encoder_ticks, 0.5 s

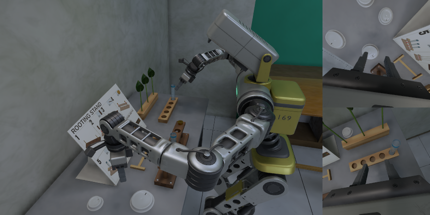R joints 101 73 -94 134 -116 80 72, 428 -275 169, 57 -8 -82, -14 -99 0, 48. L joints 96 64 -88 82 -88 98 -132, 474 410 155, 0 0 -100, 49 -87 0, 48. Torso joints 353. Base. Camera 171 854 722, 27 -81 -52, -96 -29 -4
3193,2879,984,3574,728,2964,2862,48,3141,2779,1048,2986,1044,3160,541,48,353,0,0,2048

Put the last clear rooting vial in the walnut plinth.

3198,2922,929,3460,692,2932,2853,48,3142,2779,1049,2986,1044,3160,541,48,353,0,0,2048
